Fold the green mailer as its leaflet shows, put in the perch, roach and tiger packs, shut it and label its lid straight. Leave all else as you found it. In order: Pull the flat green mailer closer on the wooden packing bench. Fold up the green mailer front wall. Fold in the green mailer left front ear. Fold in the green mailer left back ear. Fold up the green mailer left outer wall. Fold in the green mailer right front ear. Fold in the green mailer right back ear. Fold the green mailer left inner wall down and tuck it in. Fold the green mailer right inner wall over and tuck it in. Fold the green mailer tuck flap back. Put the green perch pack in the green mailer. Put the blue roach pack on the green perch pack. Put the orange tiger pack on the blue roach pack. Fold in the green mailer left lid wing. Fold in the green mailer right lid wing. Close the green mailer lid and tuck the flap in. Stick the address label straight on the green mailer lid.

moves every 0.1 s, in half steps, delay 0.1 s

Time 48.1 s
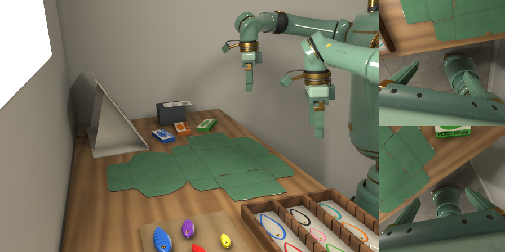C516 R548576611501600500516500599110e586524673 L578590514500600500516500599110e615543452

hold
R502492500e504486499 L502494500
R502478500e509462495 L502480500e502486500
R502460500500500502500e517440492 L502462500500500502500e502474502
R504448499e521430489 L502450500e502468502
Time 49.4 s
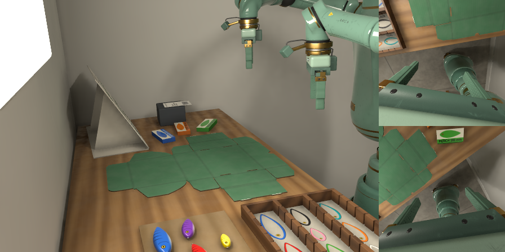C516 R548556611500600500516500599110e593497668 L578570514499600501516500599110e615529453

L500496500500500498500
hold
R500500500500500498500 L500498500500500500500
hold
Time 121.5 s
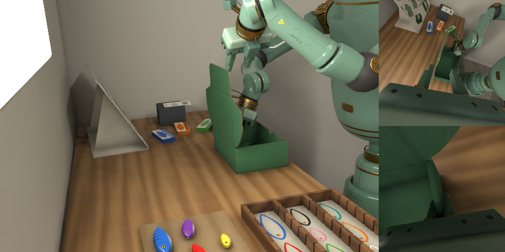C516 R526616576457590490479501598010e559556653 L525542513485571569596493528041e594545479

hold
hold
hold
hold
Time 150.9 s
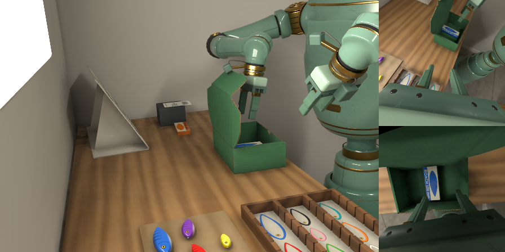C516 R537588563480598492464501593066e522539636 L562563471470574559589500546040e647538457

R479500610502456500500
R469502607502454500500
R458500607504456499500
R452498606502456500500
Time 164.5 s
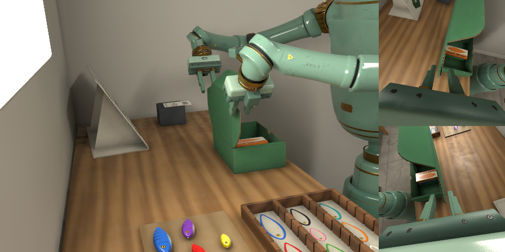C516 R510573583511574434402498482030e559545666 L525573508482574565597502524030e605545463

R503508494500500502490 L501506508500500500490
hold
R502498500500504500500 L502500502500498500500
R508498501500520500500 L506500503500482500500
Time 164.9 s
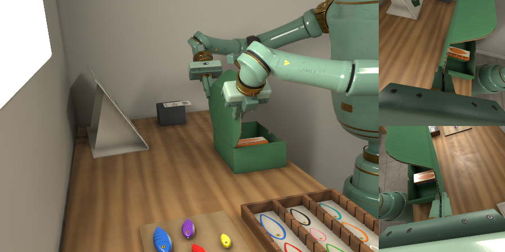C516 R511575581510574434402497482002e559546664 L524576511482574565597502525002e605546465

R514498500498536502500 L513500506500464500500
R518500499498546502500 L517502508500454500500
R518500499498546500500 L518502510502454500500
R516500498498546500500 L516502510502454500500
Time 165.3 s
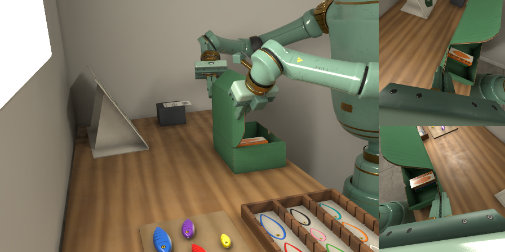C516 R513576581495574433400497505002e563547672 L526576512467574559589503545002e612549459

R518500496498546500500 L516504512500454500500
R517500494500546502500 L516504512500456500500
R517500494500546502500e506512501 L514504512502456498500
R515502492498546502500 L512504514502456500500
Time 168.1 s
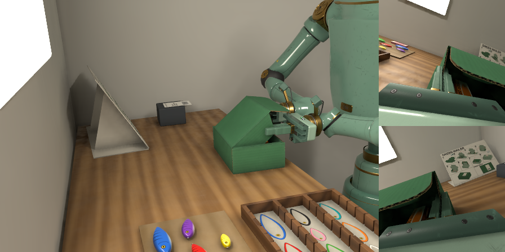C516 R536591575401497490490510599002e575577650 L545591526404496472473489596002e625577475

hold
L500500500498500498500
hold
L506500501
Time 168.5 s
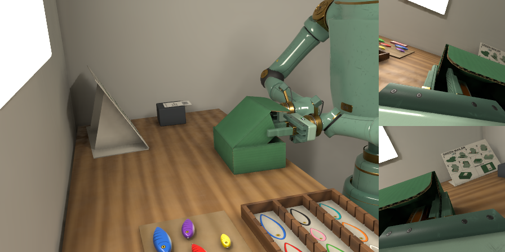C516 R536591575401498489489510599002e575577650 L545591526404497473474490596024e624577475

L542502508
L578502509500500500503e541516492
L586502480e552502468
L567500446498502498506e552476442
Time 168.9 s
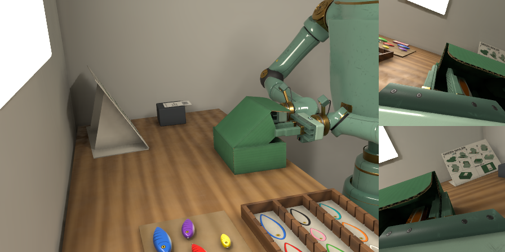C516 R536591575401498488488509599002e575577650 L554592527404497473473491596028e629579475

L522498428484512488500e529436417
L478492428472524476505e501398405
L452490444465532467500e484382413
L446490461462536463505
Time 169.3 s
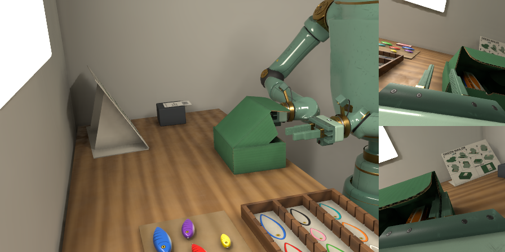C516 R536591575401498489488509599002e575577650 L559591515402504482482503598039e635567459

L445488469460538463500
L447486471460538463504
L454480476460538461500
L465472483460536461505e481392480
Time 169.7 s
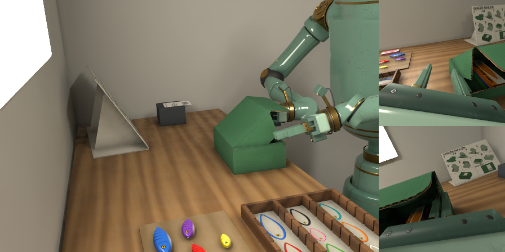C516 R536591575401498489488509599002e575577650 L548589507404528504513532594048e632544447

L479462493462536461500e476386489
L488452498462538461505
L496444503460538461500e477384509
L501440506460536463504e474392520
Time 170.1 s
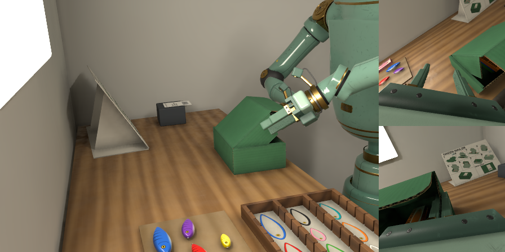C516 R536591575401497489488509599002e575577650 L542582505419556517548548574058e628520444

Re504496497 L504440512460538463500e470406528
L505440520460538461504e463420536
L515450546463534465500e446428550
L522460574467530468500e433426568
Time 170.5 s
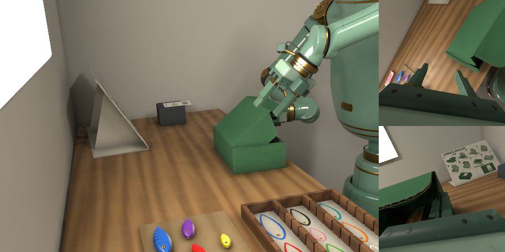C516 R536591575401497489489509599002e575577650 L542569507441579516576548543066e622501449

L527472593474524475500e429430581
L527484605481516482500e431442584
L519500608488510490500e430460591
L511514609493506495503
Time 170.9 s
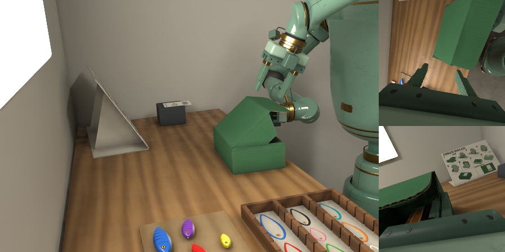C516 R536591575401497489489509599002e575577650 L547563522457590510589540522066e609486465

L505524610
L500526601
L499518565500500500500
hold
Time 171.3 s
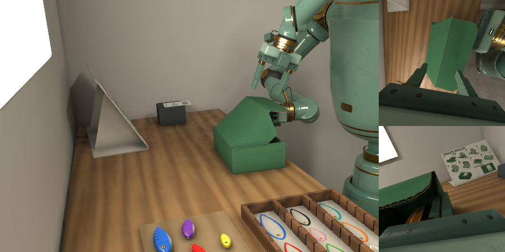C516 R536591575401497489489509599002e575577650 L549566546461592507591538517069e595483485

L500500502
hold
L498502500
L494520497500502500500
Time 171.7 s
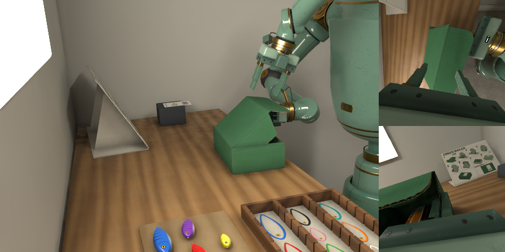C516 R536591575401497489489509599002e575577650 L549568551461592507591537517069e593484488

R502500500498500500522 L487536494
L487536494500502500500
R508500503 L492524497
R542500510 L498512498
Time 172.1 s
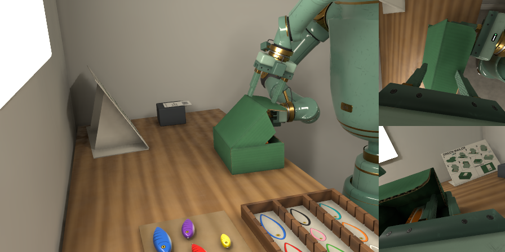C516 R536591575401497489489509599024e575577650 L547574550461592507592537515069e591488487

R576500522500500500504e534526515 L500504500
R571500549e532514542
R539502573501498496509e526494571
R483502569502496473500e496460583
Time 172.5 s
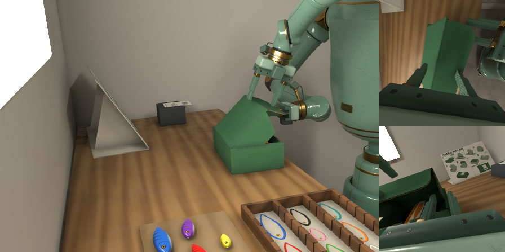C516 R548592580401498489488509599028e581580654 L546575550461592508592537515069e591490487

R438500549503492451508e462426578
R415498528504490441500e444406564
R415498516505488437507e445400554
R419498509505488435500e450396543
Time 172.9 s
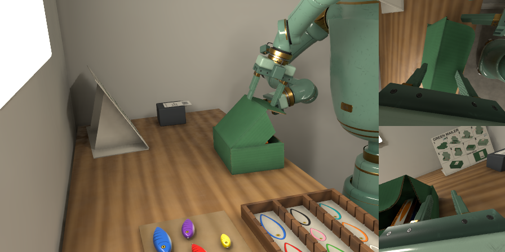C516 R539592591405527483486511598045e575567670 L546575550461592507592537515069e591489487

R420498503503488433508
R424502490503488433500
R427506472503488433508
R431508453503486433500
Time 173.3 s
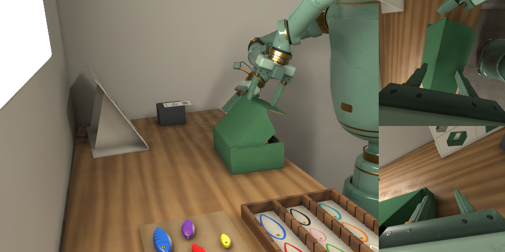C516 R521593591430568477483516597060e566547676 L546575550461592507591537515069e591489487

R435510440503486435507
R444512431503488437500
R455516426504488441503
R484522413503490451500
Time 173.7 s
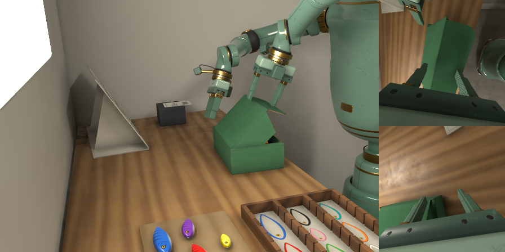C516 R507595579470592474483522596075e554539659 L546575550461592507592537515069e591489487

R512532401501492465500
R533544406503494475500
R543552421501496482500
R533540451501498490500
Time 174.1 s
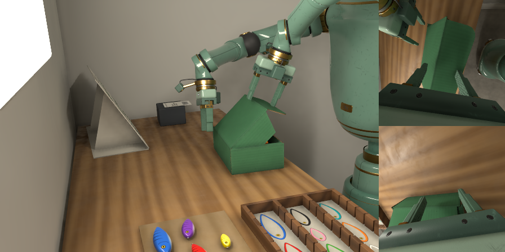C516 R507601560500597474483526595078e550541632 L546575550461592507592537515069e591489487

R516518482502500498503
R504502499
hold
hold
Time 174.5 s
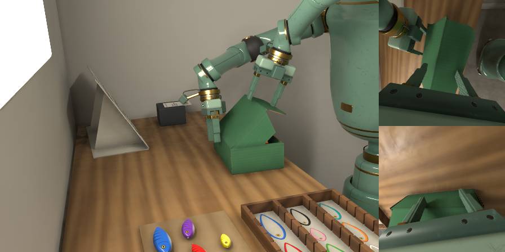C516 R511606553504597475484526595081e552543625 L546575550461592507592537515069e591489487

hold
hold
hold
R500500502
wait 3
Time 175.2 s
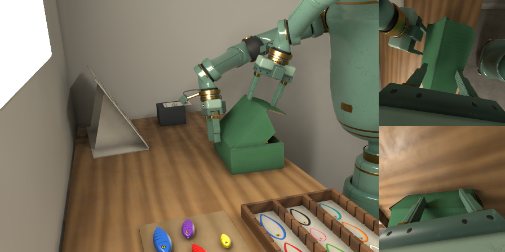C516 R511606554504597475484526595081e552543626 L546575550461592507592537515069e591489487

L498510500500500500497
L494518499500500500495
L492522499
L492524499500500502491
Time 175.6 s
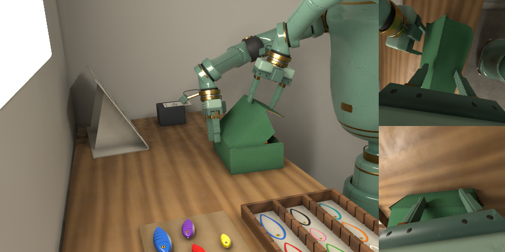C516 R511606554504597475484526595081e552543626 L545578550462592507592537515064e590491487

L494528499
L492530499500500500497
R500500500 L490532497
L486532498
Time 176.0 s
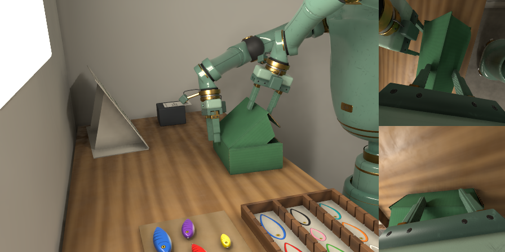C516 R511606554504597475484526595081e552543626 L544583550462592508592537516053e588495488

L492528497
L498526498
L504528499
L506528501
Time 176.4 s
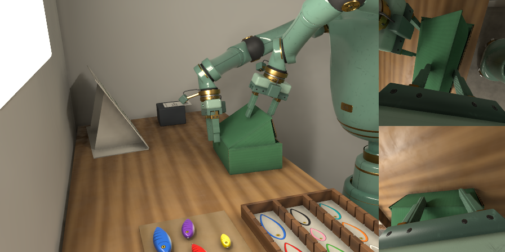C516 R511606554504597475484526595081e552543626 L543589550462592508592537516054e587499488

L510524503
L510520503
hold
hold
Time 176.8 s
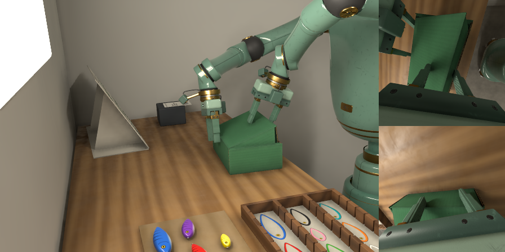C516 R511606554504597475484526595081e552543626 L544593550461592507591538516054e585503489

L502502500
hold
L504502499500500500524
L510506501
L517512504
L517520504
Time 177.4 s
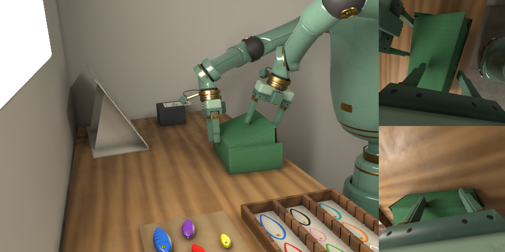C516 R511606554504597475484526595081e552543626 L545594550461592507591538516078e585503489

L512526502
L508532503
L506532501
L504526501
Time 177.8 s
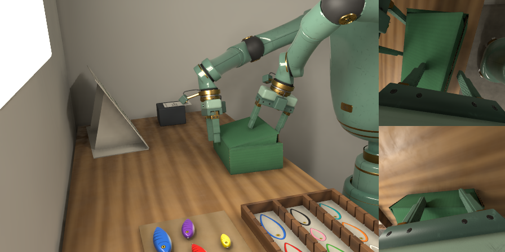C516 R511606554504597475484526595081e552543626 L547599550461592507591538516078e584507489

L502518502
L502508500
L502504500
hold
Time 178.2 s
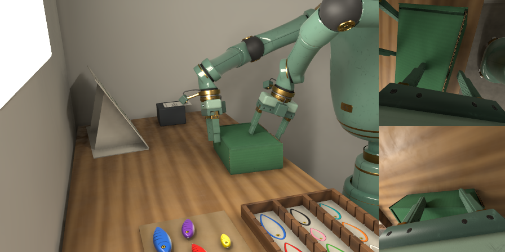C516 R511606554504597475484526595081e552543626 L548603551461592507591538515078e584510489

hold
R491454511 L500464500502498498500e506464499
R484412527503496504495 L495432497503490495492
R486408557510488513500 L484432490509472491500
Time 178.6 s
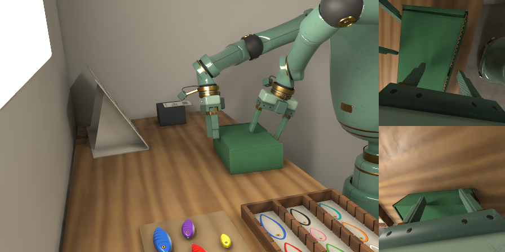C516 R510603554504597475484525595081e551542627 L548601550461592508591537516078e584508489

R494434584517478524495 L475454483514454486490
R496460604523472531500 L467470478516444486500
R501476611525468535494e506472600 L467480478516442484493
R506484614527466537500 L469484478516444484500
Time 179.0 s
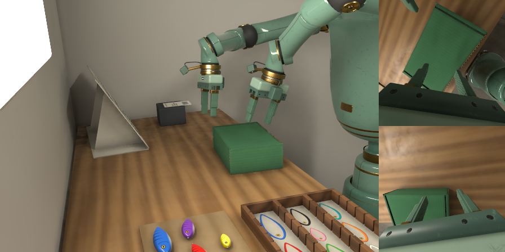C516 R508588573488598487465508593065e549533642 L542590546468595505583525550056e586500488

R506484616530466538495 L467484478516442486493
R506484616529466536500 L467484478516442486500
R506484616529466536495 L469486478518444485494
R506486616530466538500 L469486478518444483500
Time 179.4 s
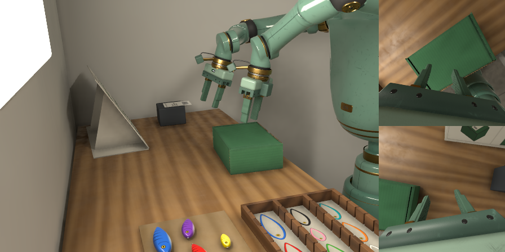C516 R509585598463593500445478580055e554529663 L535587542478597506556508583043e587500488

R504488615530466538495 L469484478516444484493
R500494615528466539500 L469484480516444486500
R494500616528466539495 L467484480516442486493
R488508613528466539500 L467484478516442484500
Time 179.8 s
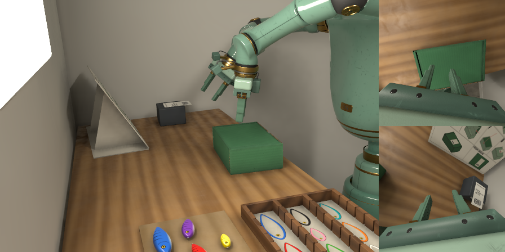C516 R509583619440580505438450561050e567530684 L529584538485598510523493597037e586501487

R481512612528468539495 L469486480516448486500e498516498
R479514610528468539500 L482492486509468493500e499516494
R479516608528466539495 L495498495504488497500
R479516606528466539500 L500498500
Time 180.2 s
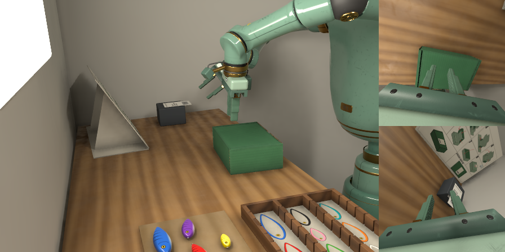C516 R505586645417556501446421530035e585529701 L523581534491598516485482597030e586505487

R479516606525466537495
R480516600525468535500
R483516593523470533500
R489514564515480522500
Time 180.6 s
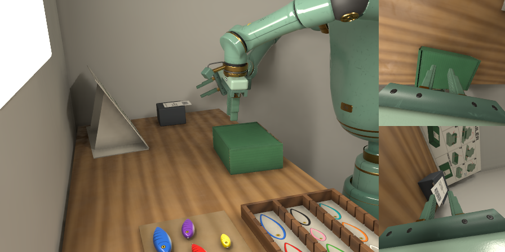C516 R500589667406533488466406502030e598526707 L523581534491598517485482597030e586505487

R498506527507490509500
hold
hold
hold
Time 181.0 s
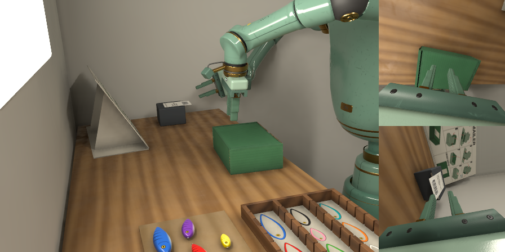C516 R500590673405528483473404495030e599526707 L523581534490598517486482597030e586505487

hold
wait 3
R485522496498502512500
R471544492495502523500
R458548488497500521500
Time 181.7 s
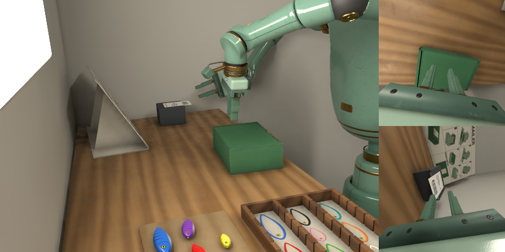C516 R498592673404524484476403496030e597528706 L523581534490598517486482597030e586505487

R452534489498500512500e446542463
R464516491e464522475
R479504495500500502500
hold
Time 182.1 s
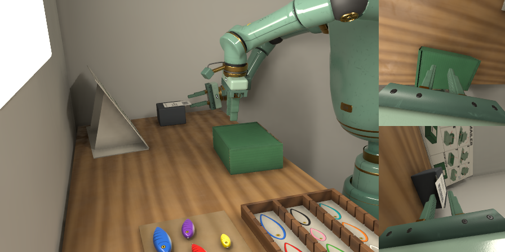C516 R489599670402514483486401498030e586537700 L522581534490598517486482597030e586505487

hold
hold
R500500500500500500482
hold
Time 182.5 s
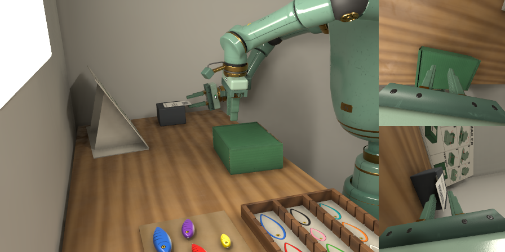C516 R488600670402514483486401498030e586538699 L523581534490598517486482597030e586505487

hold
hold
R502498500500500500488
hold
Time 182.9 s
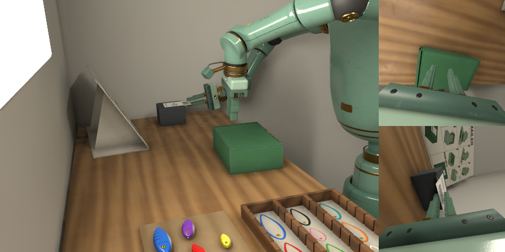C516 R488600670402514483486401498012e586538699 L523581534491598517486482597030e586505487

hold
hold
hold
hold
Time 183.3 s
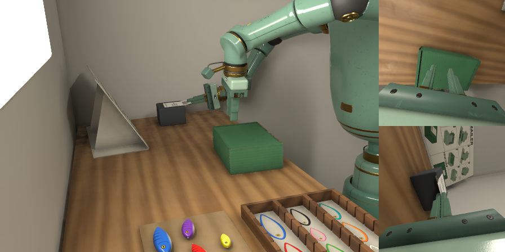C516 R488600670402514483487401498000e586538699 L522581534491598517486482597030e586505487

R517466492499500504500
R535434479499500510500
R552436454499500510500
R551456432
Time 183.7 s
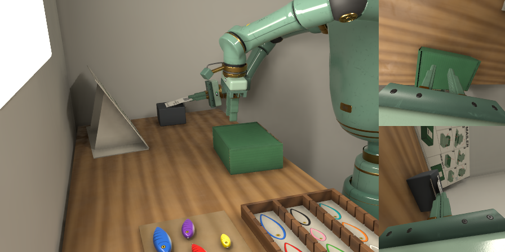C516 R491594668402511484489401499000e589535702 L522582534491598517486482597030e586505487

R547470419
R549474414501500504500
R551472414
R551474414499500504500
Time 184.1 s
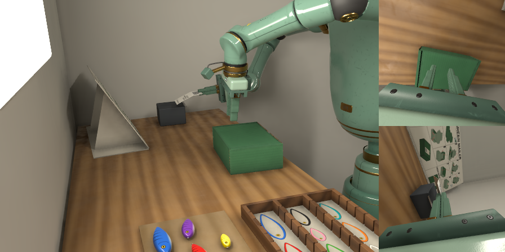C516 R502586653402508484492400499000e591533703 L522582534491598517486482597030e586505487

R547478415e475516483
R544484413
R544490411500500502500
R544496409
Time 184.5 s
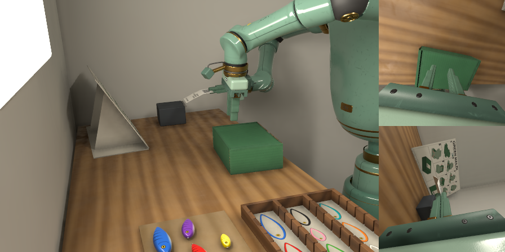C516 R512582635401507484494400499000e587537700 L522581534491598517486482597030e586505487

R542498407499500504500
R540500408
R540502410e467562436
R542502409500500502500e470562429
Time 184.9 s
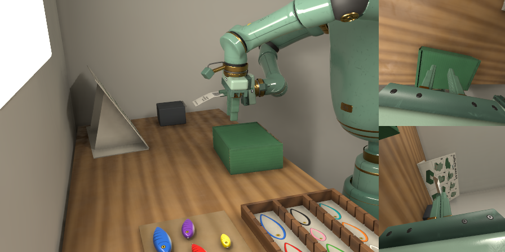C516 R521581615401505484495400499000e579549690 L522581534491598517486482597030e586505487

R542500407e477566424
R540500408498500502500e485566419
R540500410499500504500e492564414
R540502410e498562411
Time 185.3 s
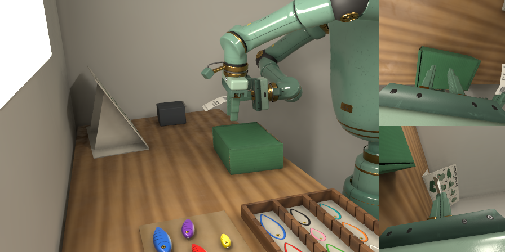C516 R529582595401504485496400499000e574563674 L523581534491598517486482597030e586505487

R538508408e503558409
R533512406500500502500e507550406
R531518407e513542405
R529520407498500502500e515536407
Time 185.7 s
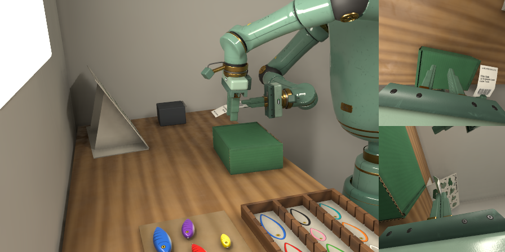C516 R537584576401502485498400499000e575576654 L522581534491598517486482597030e586505487

R529522407498500502500e519530406
R527520415e518522415
R517514445500498502500e513510448
hold
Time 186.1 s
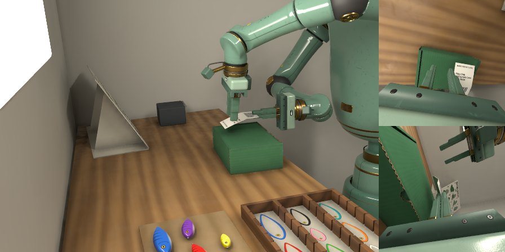C516 R542587558401500486500400500000e579582634 L522581534491598517486482597030e586505487

R502500500
hold
hold
hold
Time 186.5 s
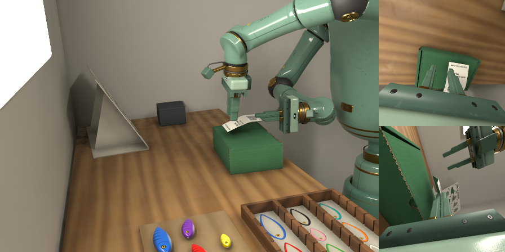C516 R543589554401500485500400500000e579583632 L523581534491598517486482597030e586505487

R503510504 L499510520492500499500
R507522507500500498500 L498522541486500498500
R507526507499500496500 L499528553484500498500
R503522504501500492500 L499526551484500498500
